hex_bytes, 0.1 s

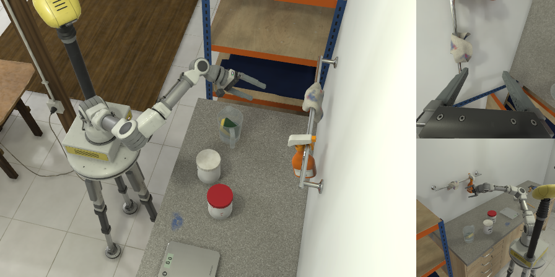R 145 1262 1119, 86 50 -6, -49 86 12, 80. Camera 1739, -2 81 58, 100 3 0

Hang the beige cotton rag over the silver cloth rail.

done
